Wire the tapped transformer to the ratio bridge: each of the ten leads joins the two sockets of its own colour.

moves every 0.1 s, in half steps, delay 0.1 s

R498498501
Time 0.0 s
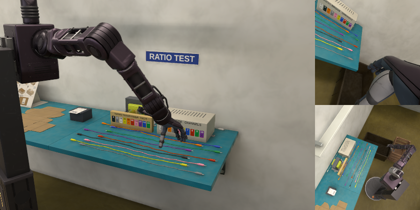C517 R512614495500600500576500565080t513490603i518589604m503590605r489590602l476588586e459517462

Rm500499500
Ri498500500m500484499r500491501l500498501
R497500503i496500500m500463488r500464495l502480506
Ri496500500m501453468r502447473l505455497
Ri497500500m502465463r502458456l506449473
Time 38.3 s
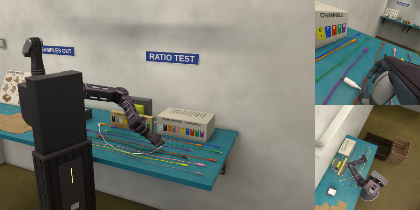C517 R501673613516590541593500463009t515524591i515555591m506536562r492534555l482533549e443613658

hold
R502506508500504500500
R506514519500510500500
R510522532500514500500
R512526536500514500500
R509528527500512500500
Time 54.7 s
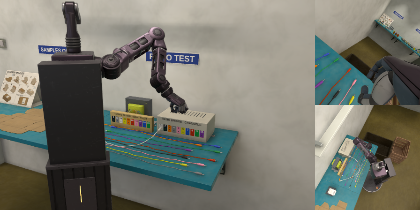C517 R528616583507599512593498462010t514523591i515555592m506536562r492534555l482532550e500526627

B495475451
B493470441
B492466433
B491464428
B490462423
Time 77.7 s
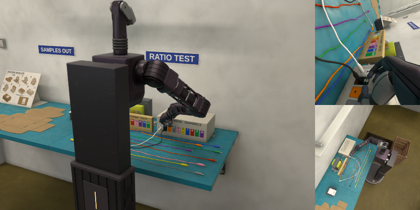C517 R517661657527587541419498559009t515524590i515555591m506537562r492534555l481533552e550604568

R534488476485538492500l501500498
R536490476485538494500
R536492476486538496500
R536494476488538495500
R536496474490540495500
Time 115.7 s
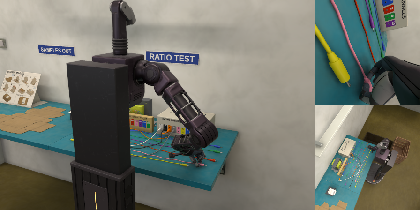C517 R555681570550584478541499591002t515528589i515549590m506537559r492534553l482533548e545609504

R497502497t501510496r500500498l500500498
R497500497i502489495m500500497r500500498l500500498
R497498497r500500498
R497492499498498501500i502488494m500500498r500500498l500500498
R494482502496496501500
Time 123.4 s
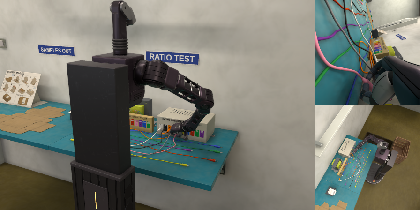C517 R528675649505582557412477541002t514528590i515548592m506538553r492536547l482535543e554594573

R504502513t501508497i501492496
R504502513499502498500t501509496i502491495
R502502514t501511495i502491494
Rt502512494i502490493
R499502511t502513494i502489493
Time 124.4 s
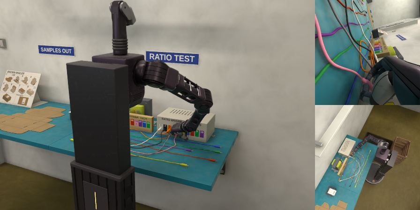C517 R529675650505581558411477540001t514528590i515547592m506538553r492536547l482535543e554594574

R490482482
R490476476t502511495i502490494
R492480482t501507497i501493496
R497490490t501506498i501494497
hold
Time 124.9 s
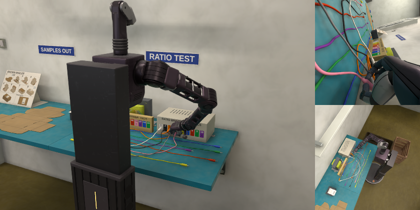C517 R527671646506582557412478541001t514528590i515547592m506538553r492536547l482535543e558592569

R498498501
hold
hold
R505504488496500495500
R509508476491500490500
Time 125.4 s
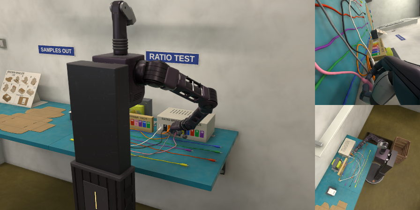C517 R528671646507582557412479542002t514528591i516547592m506538553r492536547l482535543e559592568

R517512463484498482500
R521516455481498479500
R524524457482500478500
R515530463490500482500
R508532479499500485500
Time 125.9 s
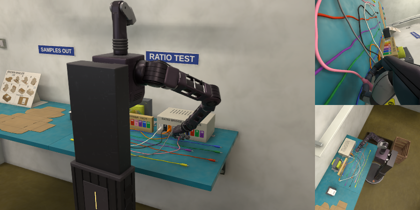C517 R533676637518587547410496543002t514528591i516547592m506538553r492536547l482535543e561588567

R503530489507500489500
R501520496
hold
R498502501502500499500
hold
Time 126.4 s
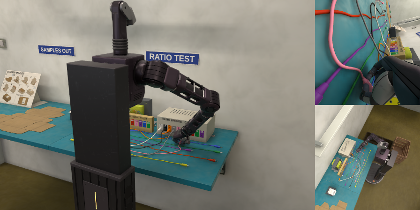C517 R534681635523584549410500543002t514528591i516548592m506538553r492536547l482535543e560594563

R497500499
hold
hold
Rt501503498i501497498
Rt501500500i500499500
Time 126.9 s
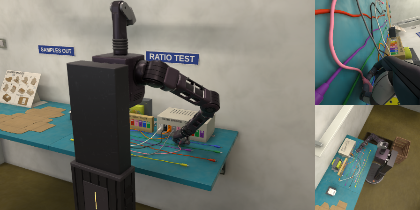C517 R534681635523584549410500543002t514528591i516548592m506538553r492536547l482535543e560594562

Rt500498500i500502500
Rt499496500i499504500
Rt500494500i499508499m500499502r500500501l500500501
Rt500496500i499506499m500499506r500497503l500499504
Rt501500500m500498506r500498505
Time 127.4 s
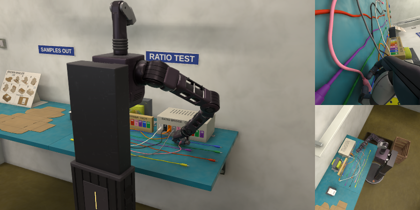C517 R534681635523584549410500543010t514523591i515554592m506537554r492536547l482535543e560594562

Ri500500499m500500505r500499503l500499502
R498502501i500499500m499500504r500500502l501498503
R499506503r500500502l501499503
R499506503
Rr500500502
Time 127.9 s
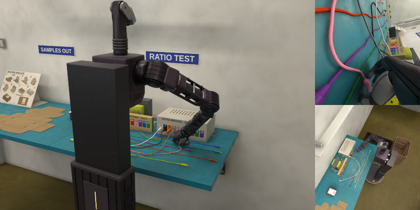C517 R534681635523584550410500543009t514524590i515555591m505536561r492533553l482532549e560595563

Rr500500502l500500501
hold
Rm500501501
Rt500505500i500495500r500500501
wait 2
Ri500495500
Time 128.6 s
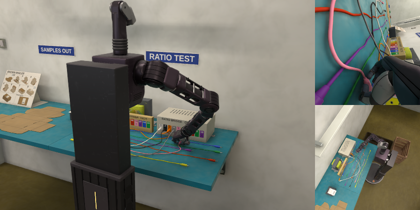C517 R534681635523584550409500542004t514528590i515552592m505537562r492533555l482532550e560595563

Rt500496500i501495500
Ri501495500
Ri501494500
hold
Ri500495499
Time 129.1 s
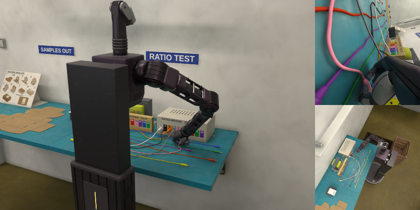C517 R533681636523584550409500542006t514524590i515548592m505537562r492533555l482532550e560595563

hold
Rt501505498i501495497m500500499r500500499
Rt501510496i502492495m500500497r500500498l501501498
Rt501512495i502489493r500500497
Rm500500497l501500498
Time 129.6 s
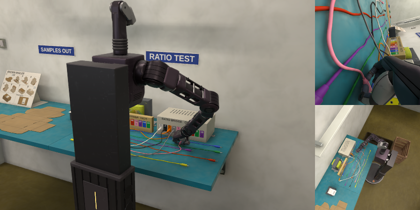C517 R534681636523584550410500543003t515526590i517546591m505537560r492533553l482533548e560595563

R501502496t501511495i501488493m500500497r500500498l500500498
R503500495r500500498l500500498
R503496495m500500497r500500498l500500498
R501488497501500502500r500500498l500500498
R498474501502500506500t501509496i501489493m500500498r500500498
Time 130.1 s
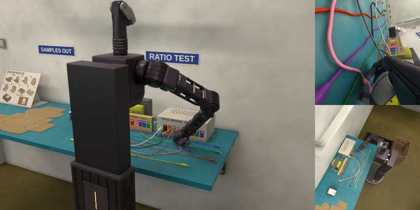C517 R535680635523584549410500543002t514527590i517546592m505537556r492533550l482533545e560594562

R494460502507500515500t501505498i501492495m500500498r500500498l500501498
R490454501512500523500t501504498i500494496m500500498r500501498
R477456501516500530500m500501498
R467464502517500532500l500501499
R465476509516500535500t500504499r500501499
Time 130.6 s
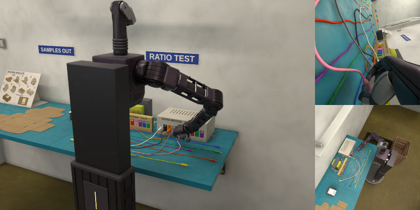C517 R531671636507582557412478542003t515526590i515546592m505538553r492534548l482534543e563592558

R471486520515500533500
R484498535517500532500
R495506544516500530500
R501508542513500527500t500505498r499501500
R503506535511500522500
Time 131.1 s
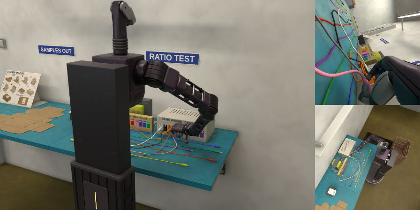C517 R527670644486573567421451537003t515526590i516546592m505538553r492535547l482535543e556599564

R500504521506500513500
hold
hold
hold
R499500503496500487500
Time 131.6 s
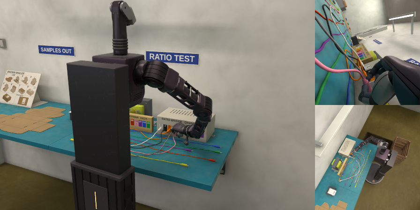C517 R527670646482570569424445536003t515526590i516546592m505538553r491536547l482535543e553601567

R500500506490500476500
R499502511486500469500
R499504511483500468500
R499504511485500467500
R499500511486500469500i501493496
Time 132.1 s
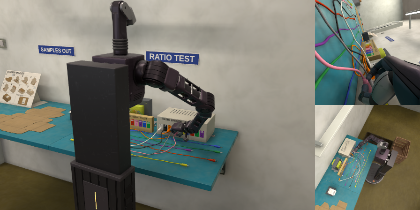C517 R528672649499579561414469540003t515526590i516546592m505538553r491536547l482535543e556595569

R501500508491500480500
R501500508
R502500508
R502498508
hold
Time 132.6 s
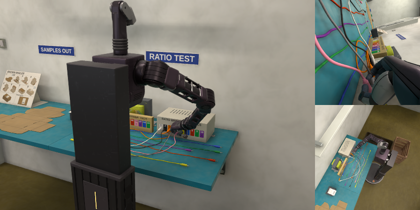C517 R529672651507581558412478541003t515526590i515546592m505538553r491536547l482535543e556593572

hold
hold
hold
Rt500506498i502492496
R498498501t500510495i502489493m500500501
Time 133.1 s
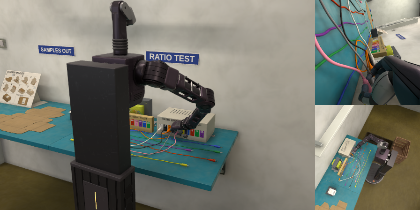C517 R529672651506581558412478541003t515526590i516546592m505538553r491536547l482535543e556593572

R498496501t501512495i503487492
R498494501t501513494
R499496503i502487491m500500499
R501498504t501515493i503485490
R502500506t501518491i504483488
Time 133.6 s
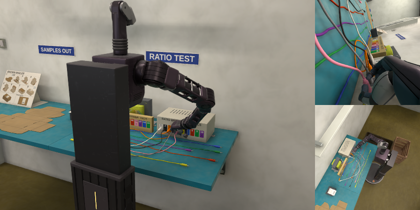C517 R529671651506581558412478541003t515526591i516546592m505538553r491536547l482535543e556593572

R502500508t502520489i505481485
R503500510t502522486i505479482
R506500511t503524484i506478479
R506500511t503526482i506476477
R506500513
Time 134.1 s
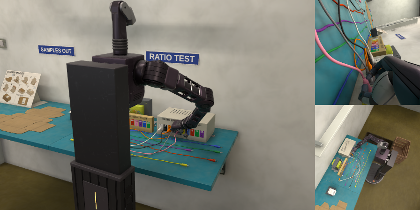C517 R530671652506581558412477541002t515526591i516545592m505538552r491536547l482535543e555593573

R509502514
R511502515
R510504518
R508504518
R509504520
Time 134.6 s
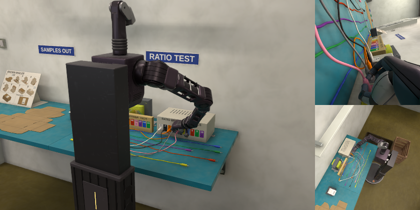C517 R530671653506581558411477541002t516527591i516546592m505538552r491536547l482535543e554593575

R507504523
hold
R509504522
R511504520
R512504519
R509504516
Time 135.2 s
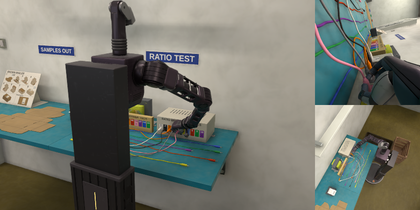C517 R530671653506581558411477540002t516527590i516546592m505538552r491536547l482535542e553593576

R507504515
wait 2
Rt502521488i504481485
Rt500508497i501492496
Rt500499500i500501500
Rt500497500i500503500
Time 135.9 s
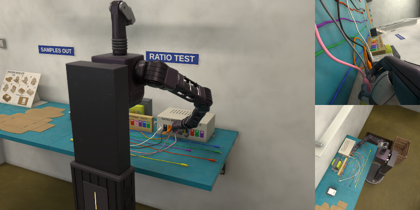C517 R530671654506581559411477540003t517526590i516546592m505538552r491536547l482535542e554593575

Rt500495500i500505500
Rt499493501i499510500m500499504r500500503l500499503
Rt498497500i498511499m500498506r500499503l499499504
Rt498502500i498510500m500499507r500500504l499498508
R503502510m500500505r501500504l498499507
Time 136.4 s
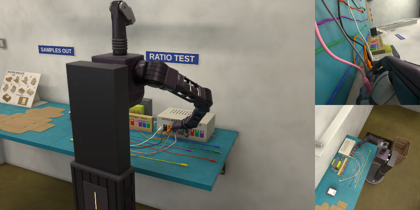C517 R531671654507580560411477541013t515521591i514557591m505536558r492535550l483533545e554593575

R497490503i500499501m500501504l498500507
R492472494492502502500i500496500l498500506
R491454478492506502500t500501500r500500501l498501506
R493446460490514501500m500500501r500499501
R494454443488524502500i500499500l501501501
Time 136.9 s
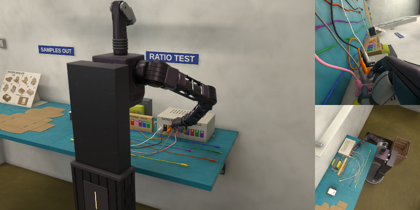C517 R530664650509582556414478546010t514524591i514555592m505537562r492535554l481532554e561588569

R495466434486532502500r500499501l502501499
R496478428487536504500l502500497
R497482427488538502500l500500498
R499486427490540501500
R502490428493540498500l500500499
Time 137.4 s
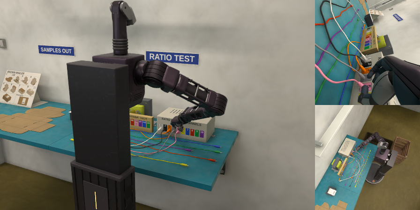C517 R530659635520587544429482568009t514524591i514555592m505537562r492534555l482533551e565593550

R502496428495540497500r499500501
R500498429495540497500
R498500429495540497500
R498500429495540497500
R500500429495540497500
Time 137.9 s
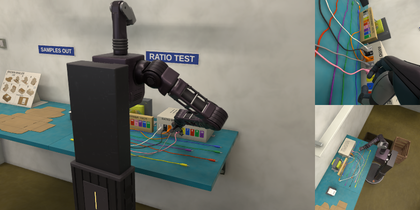C517 R531658615535589529458487590009t514524591i514555592m505537562r492534556l482533551e559603527

R500500429495540497500
R500500429495540497500
R499500431493540498500
R499502431493540498500
R499502431493540498500
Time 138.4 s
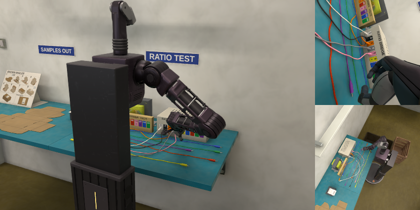C517 R532658597543589511490492599009t514524591i514555592m505537562r492534556l482533551e554606515

R501506430493540498500
R501512430492540496500e464518459
R499524433494540494500e445528453
R499536433493538492500e428534448
R501548437492538490500e419534451
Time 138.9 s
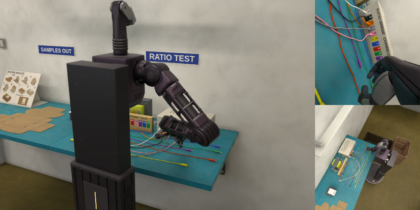C517 R533662580547588492523496597009t514524591i514555592m505537562r492534556l482533551e543611505

R500554443490534489500e415534458
R500548456491526490500e422528468
R500538468493518492500e438522476
R499522484496510495500e464512486
hold
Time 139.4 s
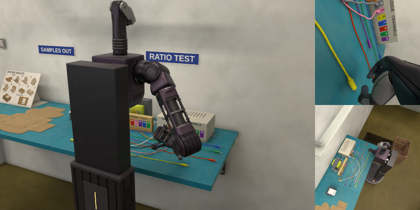C517 R533672569549584477542500591009t514524591i514555592m505537562r492534556l482533551e527617497

hold
hold
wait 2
R501500504
hold
R501500504
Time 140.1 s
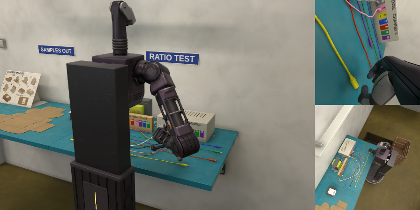C517 R533672569550584477543500590009t514524591i514555592m505537562r492534556l482533551e527617497

hold
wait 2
R499514503500498500500e486504496
R499530503e472508492
R498538501e461510491
R498538501500498500500e462510493
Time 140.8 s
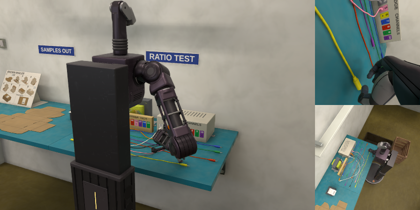C517 R533676569550584477542500591009t514524591i514555592m505537562r492534556l482533551e523618497

R498534501e472508499
R500528500
R501516502
hold
hold
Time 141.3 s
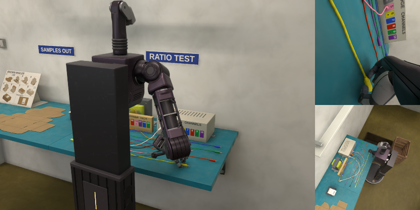C517 R533681569550584478541499591009t514524590i515555591m505537562r492534556l482533551e519620496

Rt501504500i501496500
hold
Ri501495500
Rt500503500
R497506499i500495500
hold
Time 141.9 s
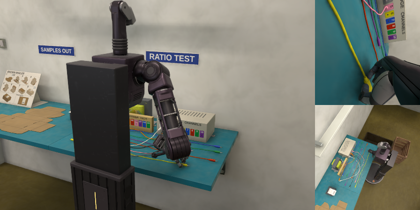C517 R534681569550584478541499591004t514528590i515553591m505537562r492534556l482533551e519620497

Rt500499499i500498499r500500499l500500499
Rt501504497i501493497m500500498r500500498l500500498
Rt501509496i502489495m500500497r500500497
Rt501509496i502489495l501500498
Rm500500497r500500498l501500498
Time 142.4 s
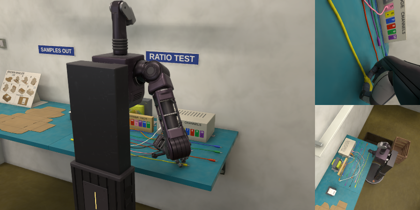C517 R534681569550584478541499591001t514530589i515551590m505537560r492534553l482533549e519620497

R497502499t501508496i502489495r500500498
R497500499m500500497r500500498l500500498
R497498499t501509496r500500498l500500498
R497494499m500500497r500500498e487500494
R496484501496496501500t501507497i502491496r500500498l500501498e482498489
